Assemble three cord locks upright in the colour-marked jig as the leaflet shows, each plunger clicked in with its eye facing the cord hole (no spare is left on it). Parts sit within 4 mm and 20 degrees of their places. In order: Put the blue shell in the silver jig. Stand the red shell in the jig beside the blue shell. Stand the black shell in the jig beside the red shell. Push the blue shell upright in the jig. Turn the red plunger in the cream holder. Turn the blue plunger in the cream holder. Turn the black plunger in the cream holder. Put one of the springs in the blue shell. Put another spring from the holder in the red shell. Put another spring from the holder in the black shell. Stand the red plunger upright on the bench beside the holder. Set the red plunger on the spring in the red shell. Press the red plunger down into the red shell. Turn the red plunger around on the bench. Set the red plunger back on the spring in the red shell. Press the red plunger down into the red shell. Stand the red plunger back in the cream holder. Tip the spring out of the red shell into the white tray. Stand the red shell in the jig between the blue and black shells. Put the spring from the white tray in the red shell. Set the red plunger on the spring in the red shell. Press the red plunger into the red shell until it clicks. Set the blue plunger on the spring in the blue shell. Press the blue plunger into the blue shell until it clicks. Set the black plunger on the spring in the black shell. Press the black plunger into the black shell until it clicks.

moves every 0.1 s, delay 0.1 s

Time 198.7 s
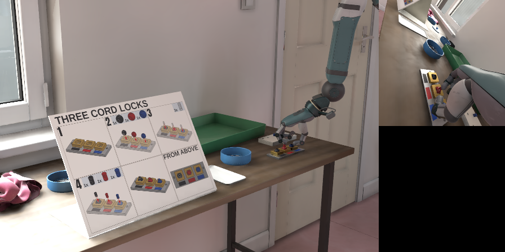C515 R585634672490599504401489511009t517530607i518564608m506543574e636498667

R499503500
R499502501
R500502501i500499500
R500503501
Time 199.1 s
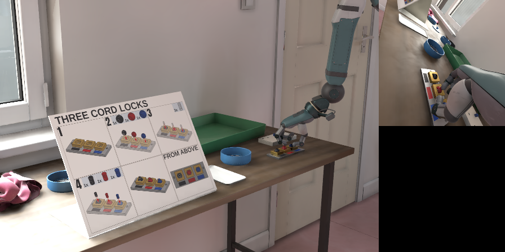C515 R585634672490599505401489511009t517530607i518564608m506543574e636499667

hold
R499503501
R500504501
R500504501i499502501
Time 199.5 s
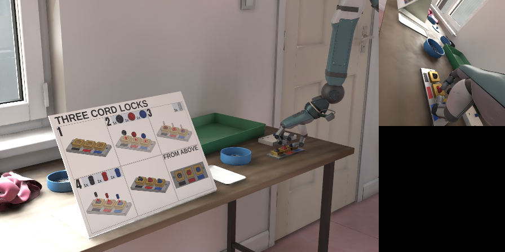C515 R585635672490599505401489511008t517530607i518562607m506543574e635499667

hold
hold
R500503500
R499504501i499502502
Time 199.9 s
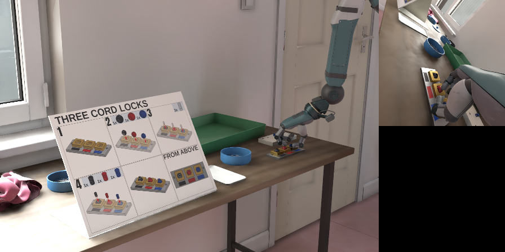C515 R585635672490599505401489511008t517530607i518563607m506543574e635500668

R499504501
R500505501500500499500i499503503
hold
Ri499504504
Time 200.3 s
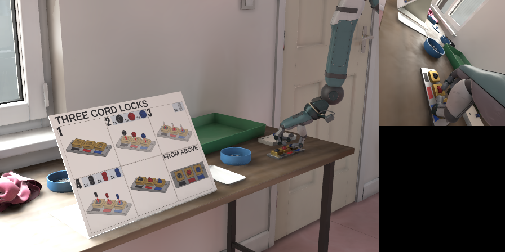C515 R584636672489599505401489511008t517530607i518562606m506543574e635500668

hold
hold
R501504501i498505505
R501502500
R501501500
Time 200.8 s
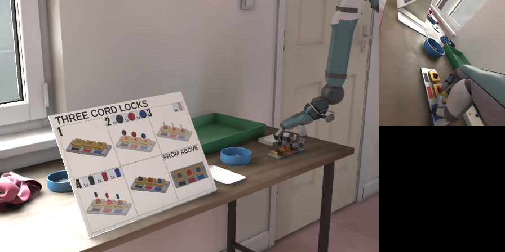C515 R585635672489599505401489511008t517530607i518563607m506543574e635500668

hold
R500501501
R500500500
R500499500
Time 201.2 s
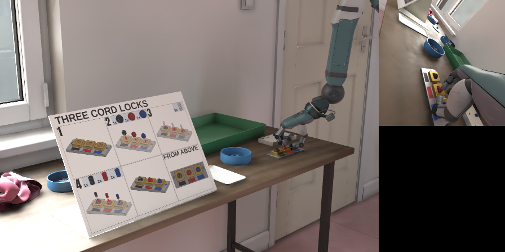C515 R585635672490599505401489511009t517530607i517564609m506543574e635499667

R501499500
R501499501i499502501
R500499501i499501500
R500498500i500500499
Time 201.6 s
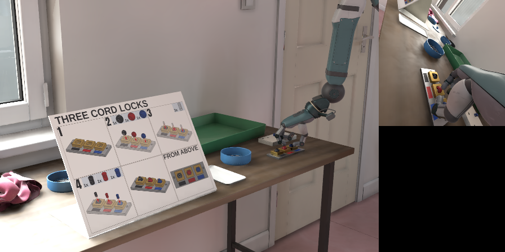C515 R585634672490599505401490511010t517530607i517567611m506543574e636498667

Rt500501500i500499498
R500498500i500497498
Ri500497498
R500498500
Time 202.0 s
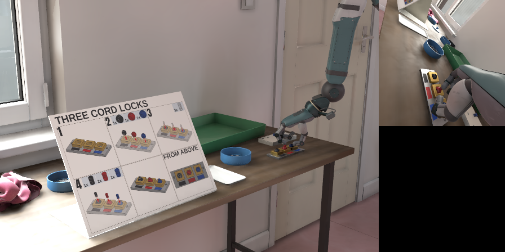C515 R585634672490599505401490511008t517530607i517565609m506543574e637498667

R500498500i500499499
R500498500
hold
R500499500
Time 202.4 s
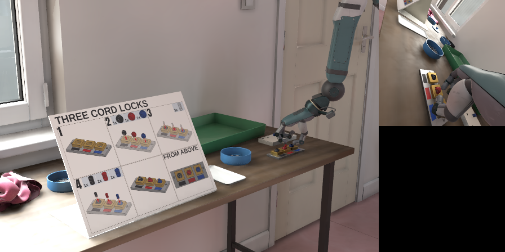C515 R585633672490599505401490511008t517531607i518564608m506543574e637497667

R500498500
R500498500
R500498500
hold
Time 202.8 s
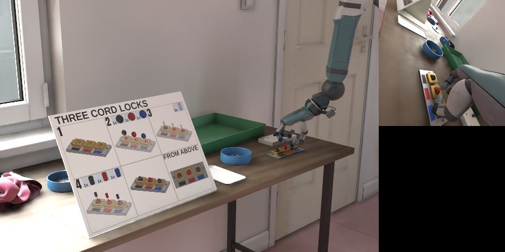C515 R585632672490599505401490511008t517531607i518564608m506543574e638497667

hold
hold
R501501498
R501502497500499500500
R501502497
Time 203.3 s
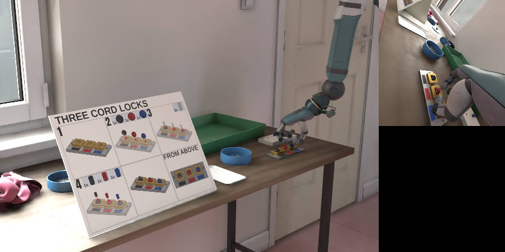C515 R585632671490599504401490511008t517531607i518564608m506543574e638497667

R501502498
R501502499
R500502500
R499501501
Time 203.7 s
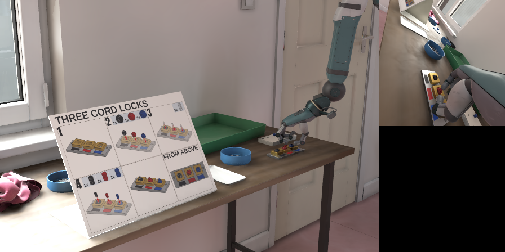C515 R586633671490599504401490510008t517531607i518564608m506543574e637497667

hold
R499500501
R499500502
R499500502
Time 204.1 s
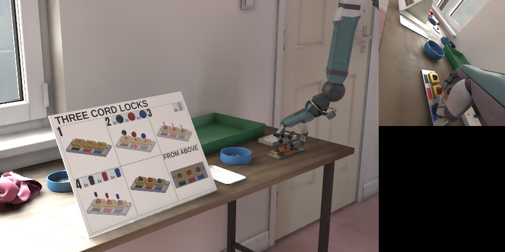C515 R585633671490599505401490511008t517531607i518564608m506543574e637497667

R499500501
R499500501
R499500501
hold
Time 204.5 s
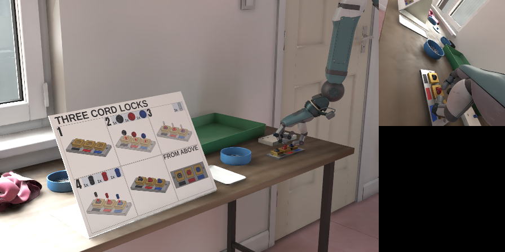C515 R585633672490599505401490511008t517531607i518564608m506543574e637498667

R500500501500500500500
hold
R500500500
hold
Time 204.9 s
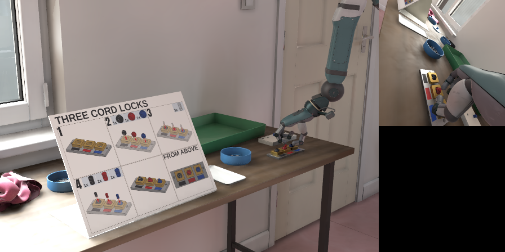C515 R585633672490599505401490511008t517531607i518564608m506543574e637498667

R501500499
R502500498
R503500497
R503500497
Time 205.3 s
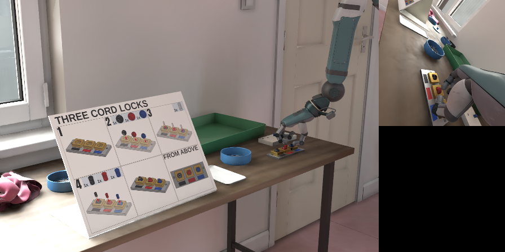C515 R585633671490599505401490511008t517531607i518564608m506543574e637498667

R502501498500500500500
hold
R500502500
hold
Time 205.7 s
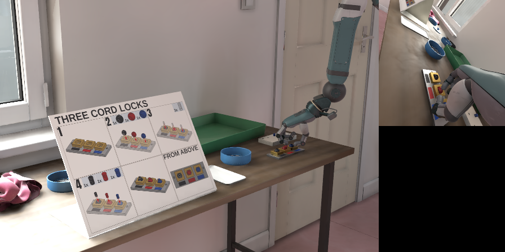C515 R586634671490599504401490510008t517531607i518564608m506543574e637498667

R499501501
R499500501
hold
R500499501
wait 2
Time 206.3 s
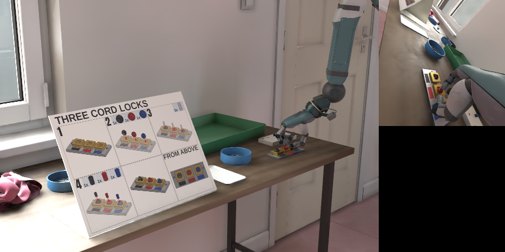C515 R586634671490599505401490511008t517531607i518564608m506543574e636498667

hold
R500499500
R500498500
R500496500
R500494500
